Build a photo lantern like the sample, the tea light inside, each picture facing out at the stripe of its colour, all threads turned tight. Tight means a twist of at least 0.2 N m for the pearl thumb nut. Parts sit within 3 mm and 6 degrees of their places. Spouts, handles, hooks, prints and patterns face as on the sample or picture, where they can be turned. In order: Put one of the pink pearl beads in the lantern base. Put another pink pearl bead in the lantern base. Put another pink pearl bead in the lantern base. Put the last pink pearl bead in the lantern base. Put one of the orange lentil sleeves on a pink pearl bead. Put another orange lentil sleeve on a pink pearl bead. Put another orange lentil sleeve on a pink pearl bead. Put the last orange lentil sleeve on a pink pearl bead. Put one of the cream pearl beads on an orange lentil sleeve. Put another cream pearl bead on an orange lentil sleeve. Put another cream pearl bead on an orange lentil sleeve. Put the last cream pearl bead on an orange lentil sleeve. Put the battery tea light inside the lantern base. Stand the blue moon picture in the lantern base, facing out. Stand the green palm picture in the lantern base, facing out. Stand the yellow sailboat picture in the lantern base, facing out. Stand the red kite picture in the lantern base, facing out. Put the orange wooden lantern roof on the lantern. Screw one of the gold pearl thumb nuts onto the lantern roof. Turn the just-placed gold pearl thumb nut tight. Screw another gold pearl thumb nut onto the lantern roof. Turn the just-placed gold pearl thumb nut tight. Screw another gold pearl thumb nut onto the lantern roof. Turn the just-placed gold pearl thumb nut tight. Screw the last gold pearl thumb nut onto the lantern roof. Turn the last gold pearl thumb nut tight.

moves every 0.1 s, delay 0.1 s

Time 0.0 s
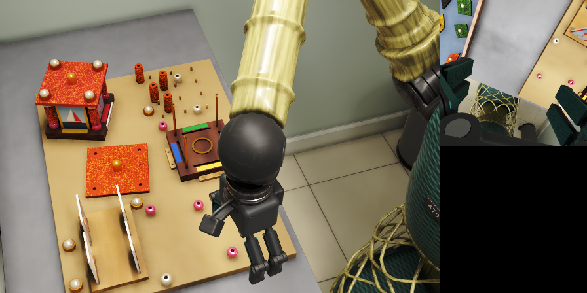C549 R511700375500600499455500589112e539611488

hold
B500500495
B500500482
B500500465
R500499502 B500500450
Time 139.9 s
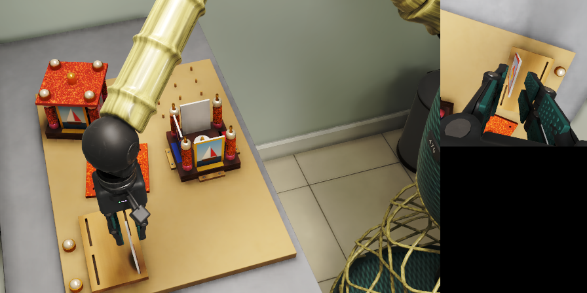C549 R458731402500600500405499470028e514628499

R502522500
R501526501
R500521501
R501513500
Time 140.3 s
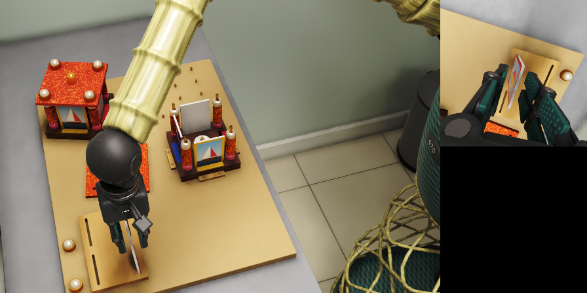C549 R459739403500600500405500470028e512631499

hold
hold
hold
hold
R500500499500500500472
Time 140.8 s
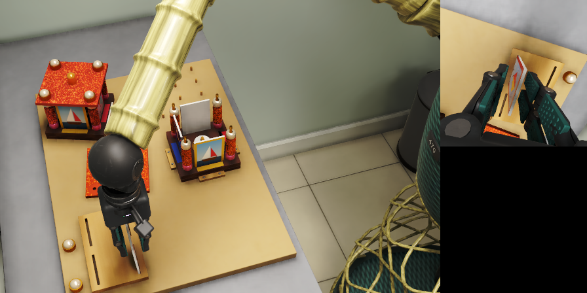C549 R459741403499600500405499470028e511633498

hold
hold
hold
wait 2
R500498500
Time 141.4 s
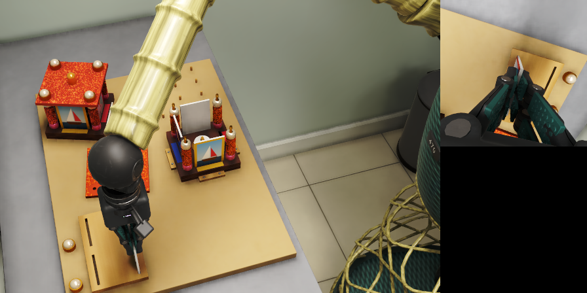C549 R459742402500600500405499470003e511633498

R500489500
R501478501
R504468505e507486512
R507462511
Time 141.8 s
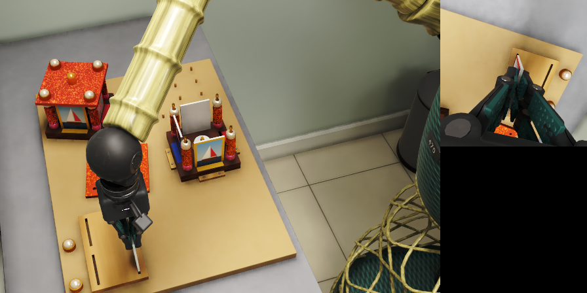C549 R459735403499600499405499470003e512630499

R512456522
R518454532
R525460543e523473548
R529470550e524478555
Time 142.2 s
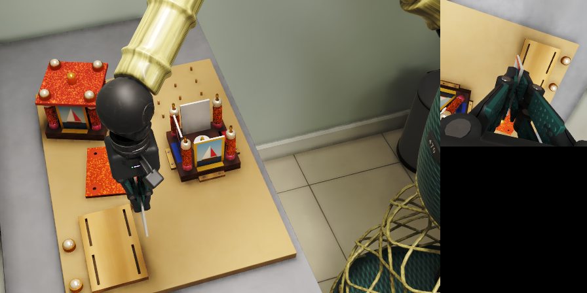C549 R465717414499600499405498470003e519619510

R531479555e526482556
R532483556e528485556
R533486556e530489557
R533487557e532492556
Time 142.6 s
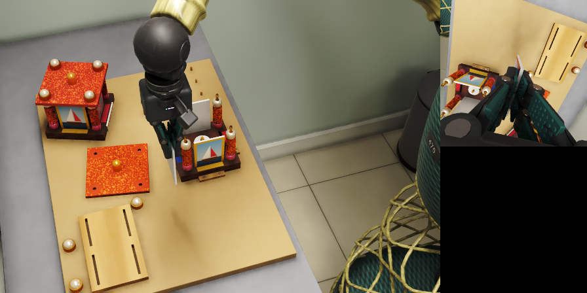C549 R478708437499600499405498470003e531611534

R533488558e534496557
R533489557e536500557
R533494557e537505556
R531500554e535510553
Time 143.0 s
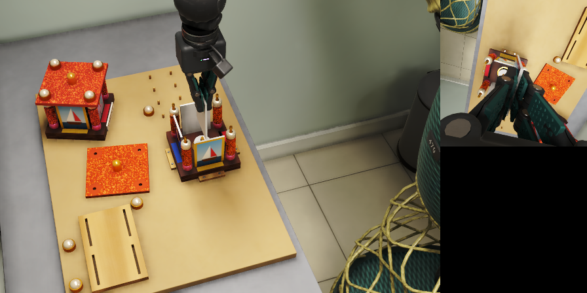C549 R492703462499600499405498470003e546609560

R524513542
R516526527
R507539512
R502545503e486514500
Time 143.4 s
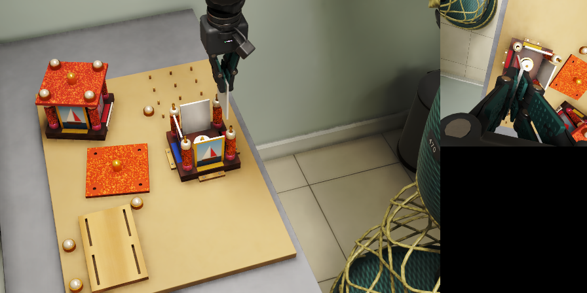C549 R501710478499600499405499470003e556613577

R501535500
R501520500
R501507500
hold
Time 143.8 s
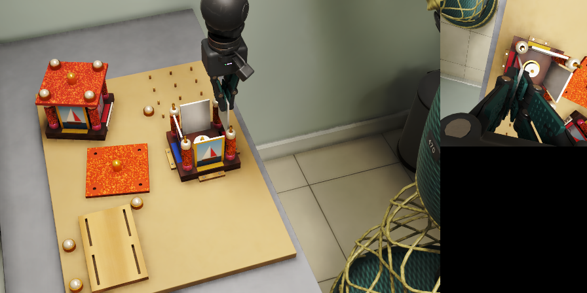C549 R502723478500600499405499470003e551618577

hold
hold
R500514500499500499500
R500528499
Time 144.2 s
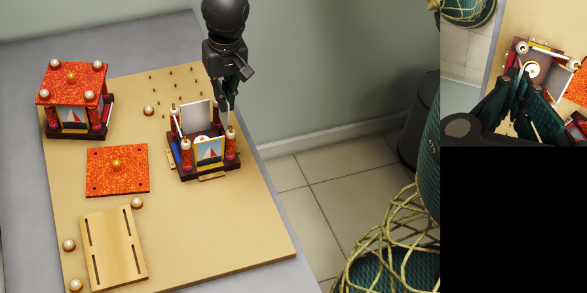C549 R502724478499600499405499470003e551618577

R499530499499501499500e487512498
R500522500e490510499
R501514500e494506499
R501508500
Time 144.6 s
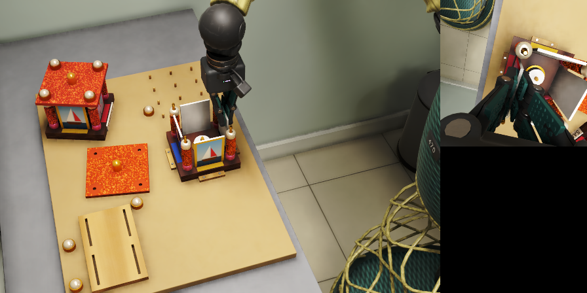C549 R501735478501600498404501471003e546622576

R500503499
hold
hold
R500490500
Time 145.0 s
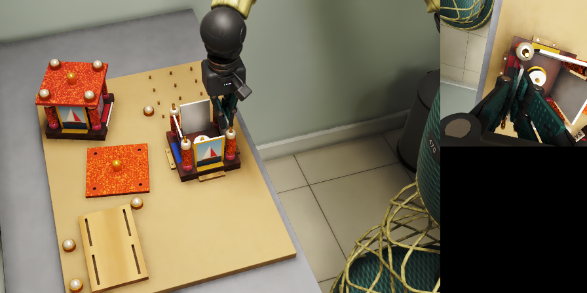C549 R501736478501600499404500471003e545622575

R500478500
R501468500e513491506
R501467499e513492505
R500478499e508494503
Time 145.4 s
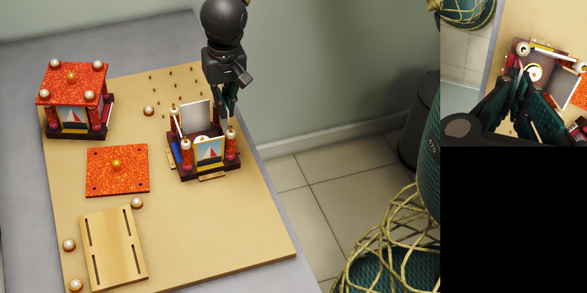C549 R502726478501600498404500471003e549620577

Re502498500
hold
hold
hold
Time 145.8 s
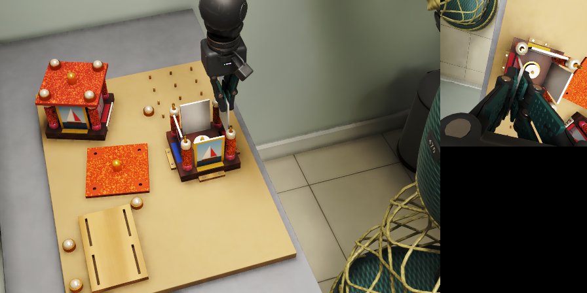C549 R501723478501600498404500471003e551619577

hold
hold
R500500499
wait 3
R500515499
R500529499
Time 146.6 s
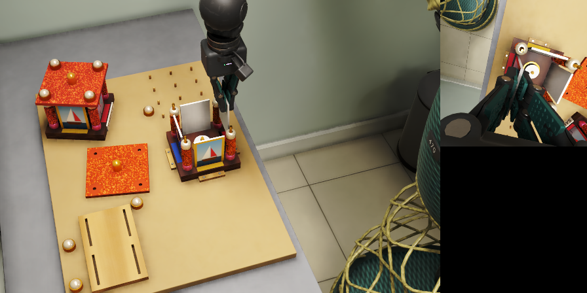C549 R501723478501600498404500471003e551618577

R500530500e488512498
R500521500499499500500e491511500
R501513500e495506499
R501508499500500500500e497502498
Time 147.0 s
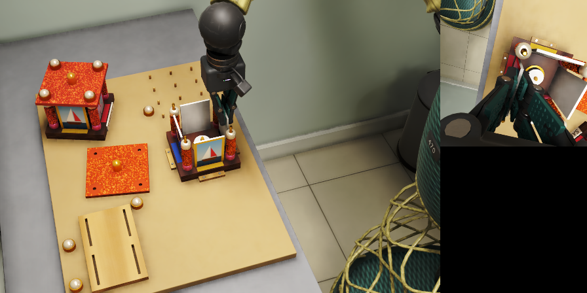C549 R501734478501600498404500470003e546622576

hold
hold
hold
hold
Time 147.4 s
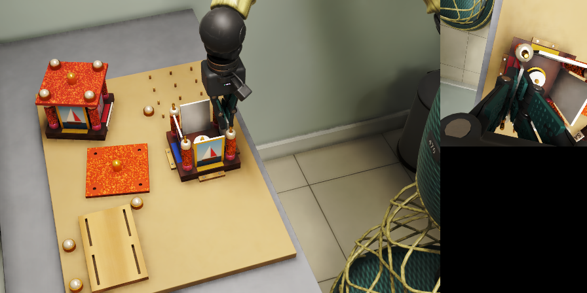C549 R501736477501600498404501470003e546623575

R501500500
hold
R501500501
hold
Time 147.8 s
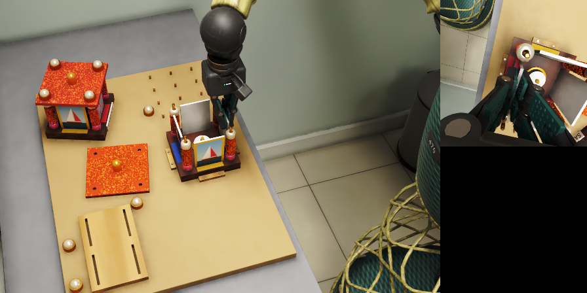C549 R502736478501600498404500470003e546623575

hold
hold
R500504499
R500508499
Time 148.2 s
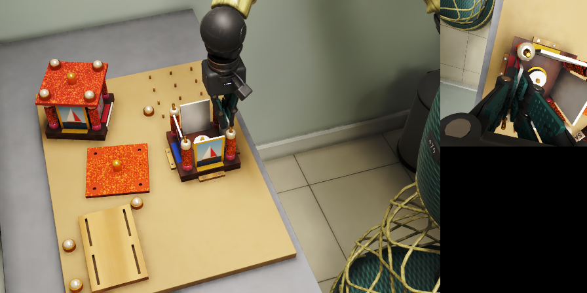C549 R502737478501600498404500470003e546623576

R501507499
hold
hold
hold
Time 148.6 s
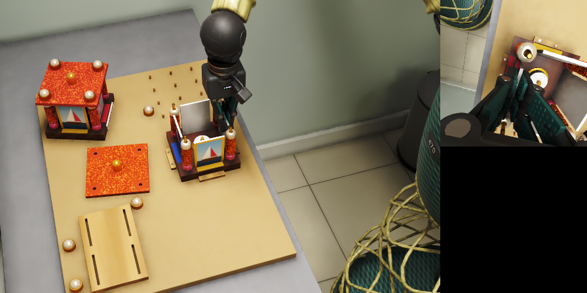C549 R502739478501600498404500470003e545623575

R500499499500500499532
hold
hold
hold
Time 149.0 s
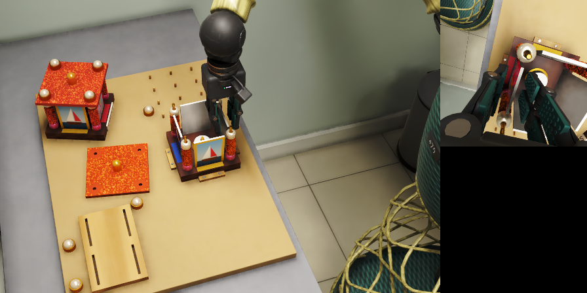C549 R502739478501600498405501470037e545623574

hold
hold
R500499500
R500497500
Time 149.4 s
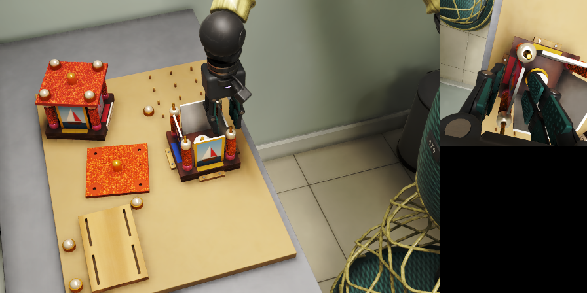C549 R502739478502600498404501470038e545623575

R500490500
R500479499
R495474497e508493503
R485477495500501501500e501495497
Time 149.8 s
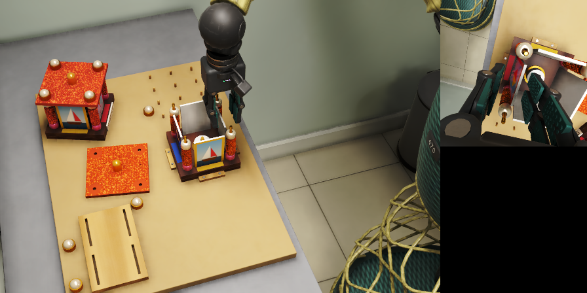C549 R501732478501600498404501470038e547622575

R469484491500503500500e491497487
R454491486501503500500e480499476
R445498483501504500500e473503470
R442501482500504501500e471505468
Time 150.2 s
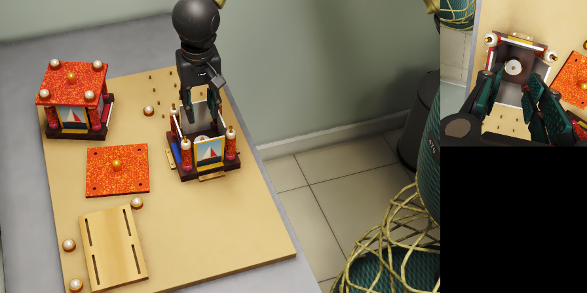C549 R486726473501600498404501474038e543620570

R443506483500504501500e471508467
R443510483501504501500e470512466
R446517483501504501500e470517466
R450525484500503502500e471520468
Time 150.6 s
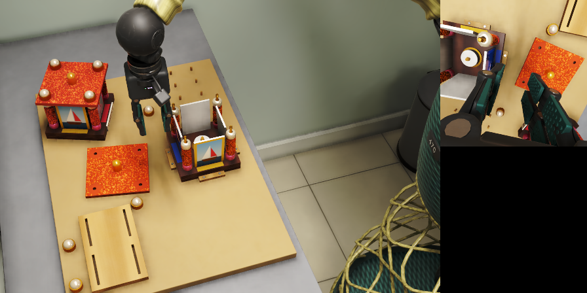C549 R462729466502600499402501480038e530624556

R459533487500503502500e474523472
R468536491e478524477
R478531494500501501500e484519483
R487520496500501501500e490512490
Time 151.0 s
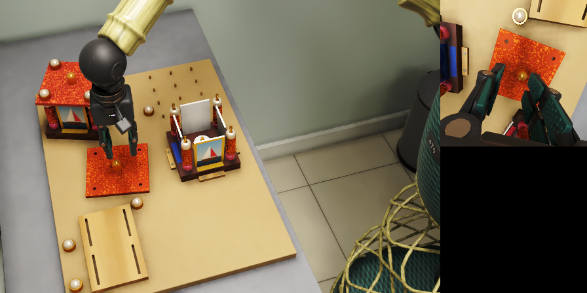C549 R445743461501600499401501483038e519634543

R495509498
R499503500
hold
R500500500
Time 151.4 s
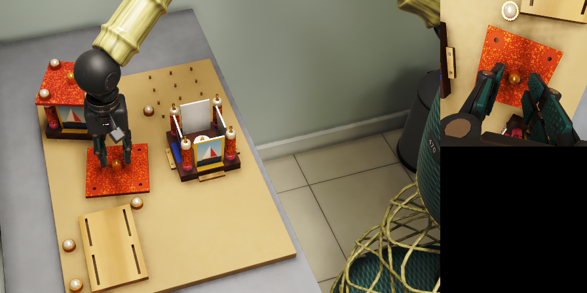C549 R443747460500600499401500484038e516637540

hold
R500506500
R500515501
R499522501
R499522500
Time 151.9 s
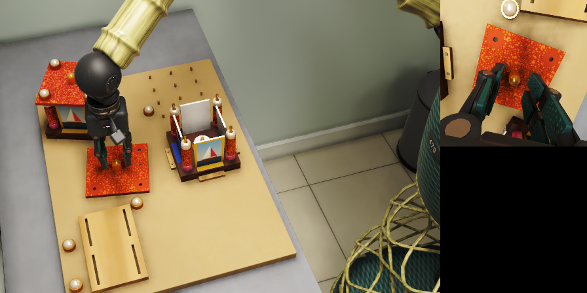C549 R443750460500600499401500484038e515639540

R500516499
R501507499
hold
hold
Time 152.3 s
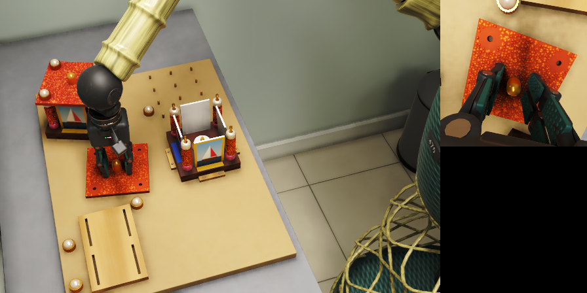C549 R442757460500600499401500484038e513642538

hold
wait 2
R499499499
hold
hold
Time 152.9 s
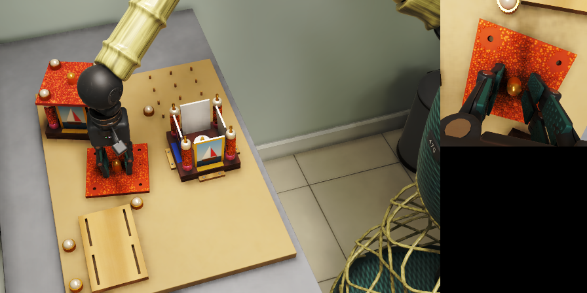C549 R442757460500600499401500484038e514642538

hold
R500500500500500500472
Re500503503
hold
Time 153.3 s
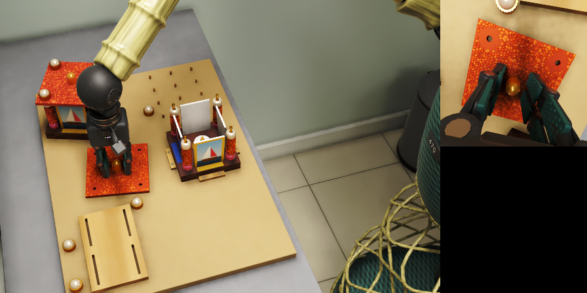C549 R442757460500600499401500484026e513642538

hold
hold
hold
R501498500
R501497500
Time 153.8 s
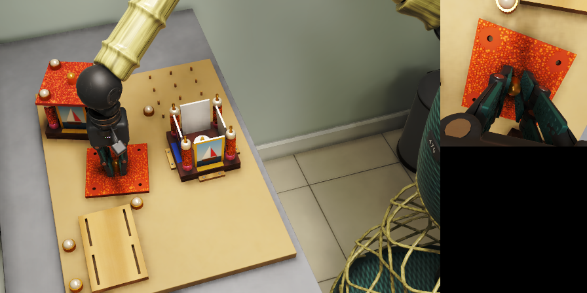C549 R442757460500600499401500484016e513643539

R500489499
R500477499
R500462499
R501449500e512479506
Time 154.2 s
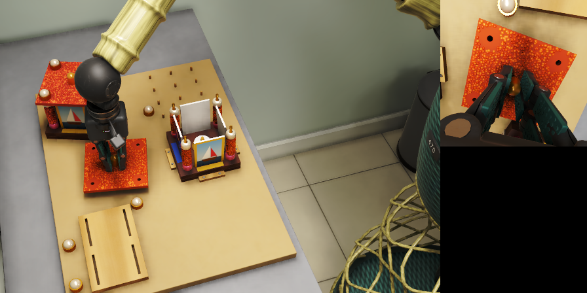C549 R442750460500600499401500484016e515640539

R502445500e514478508
R506450502e515478509
R518459505500498500500e517478514
R534469510500496500500e523479524
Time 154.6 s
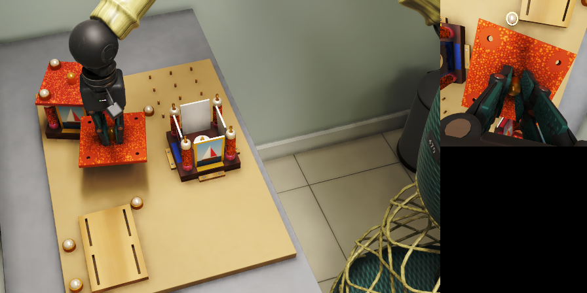C549 R444728461500600499401500484016e521630542

R547478514500495500500e527480530
R554486516500494499500e528484534
R557492516500494499500e528488535
R558496516501494499500e528492534
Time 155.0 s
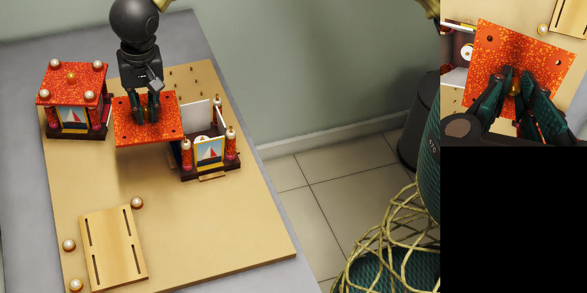C549 R464720467499600499403499476016e532621555

R555500516501494499500
R548505514500495499500
R536508511500497499500
R520508506500498499500
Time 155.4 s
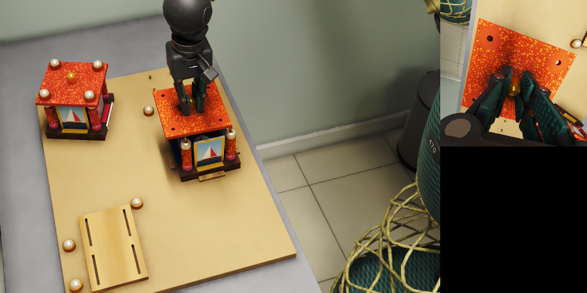C549 R486721474499600499405499468016e543618568

R509506502e500505505
hold
R501501500
hold
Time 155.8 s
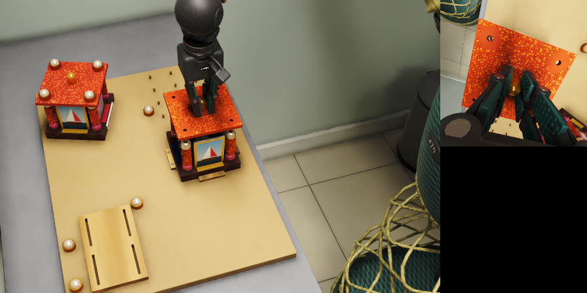C549 R490723475500600499405500467016e545619571

hold
R500500499
hold
R500500498
hold
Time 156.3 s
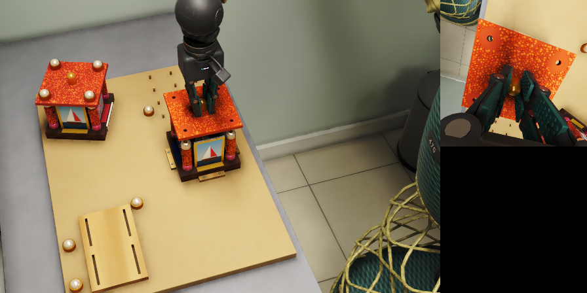C549 R490723475500600499405500467016e545619571

hold
hold
R499502499
R498505498
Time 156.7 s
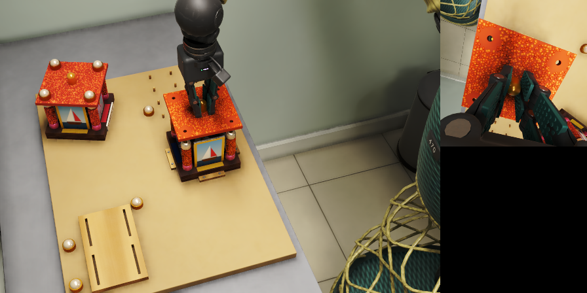C549 R490723474500600499405499467016e545619571

R499506498
R500505499
R501503500
hold
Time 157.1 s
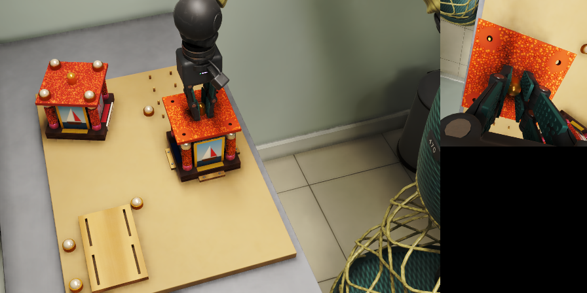C549 R489725474499600499406499467016e543620570

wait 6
R500503501
hold
R500503500
R500503499
R501503499
hold
R502503500
R502503501
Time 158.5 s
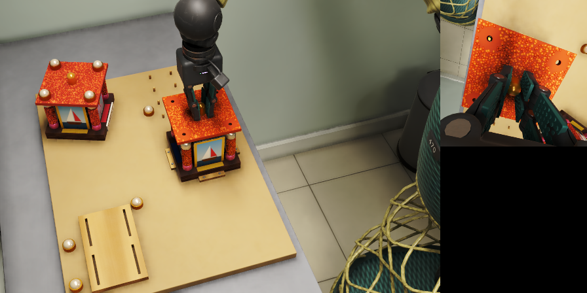C549 R489725474499600499406499467016e544620570

hold
R500501500
hold
R500499499
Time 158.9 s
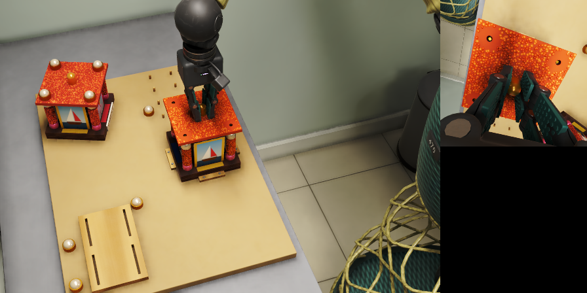C549 R490726474500600499406499467016e543620570

hold
hold
R500505500
R500510500
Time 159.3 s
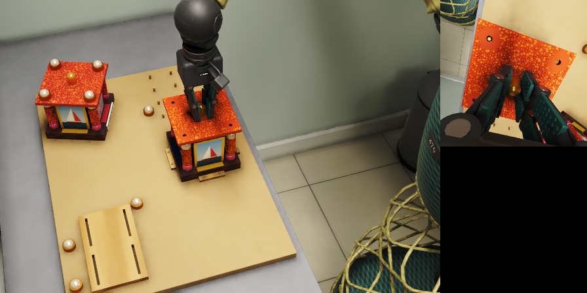C549 R489726474500600499406499467016e543620570

R500508500
R500503499500499500500
hold
hold
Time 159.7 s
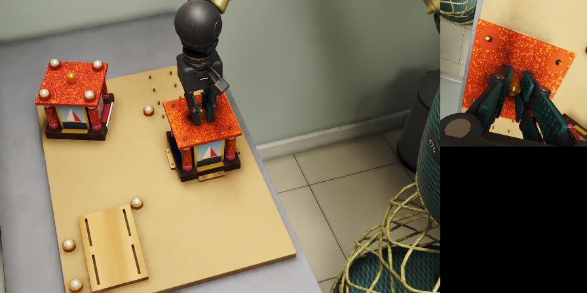C549 R489729474500600499406500467016e542621570

R500500499500500500523
hold
hold
hold
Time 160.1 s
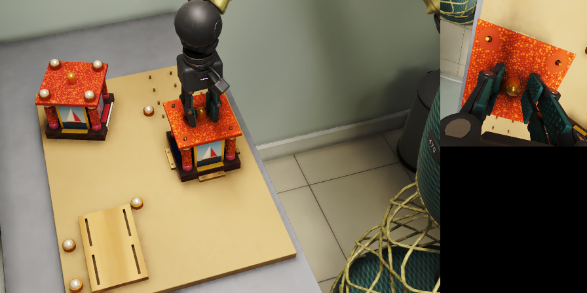C549 R489729474500600499406500467039e542621569

hold
R500498500
R500494500
R500483499e506498504
R499474498500498500500
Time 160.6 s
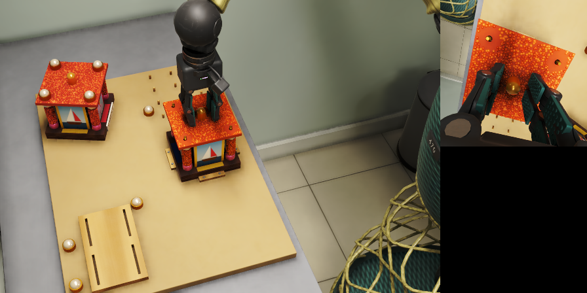C549 R489728474500600499406500467039e543620570

R493475491500488500500
R484483481500476500500
R475497470500463499500e473512478
R469507464500454500500e465520473
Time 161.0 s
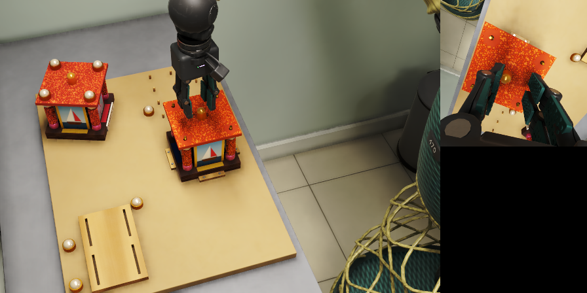C549 R486718470500600499413499450039e542619568

R467514463500450501500e463524470
R468516462500449501500e465525468
R467520461499448500500e465529466
R467525461499449500500e467531466
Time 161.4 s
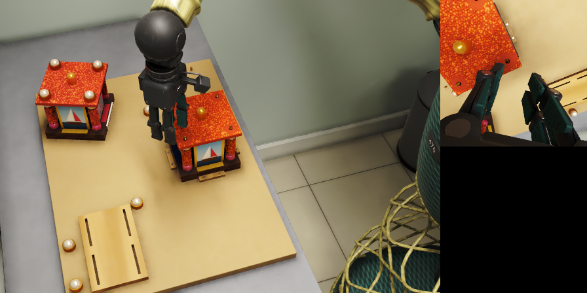C549 R473723455500600500468500405039e527629555

R471533465499455501500e470532468
R477540472499463501500e475532472
R487544483499478501500e482529482
R495544494e489522492
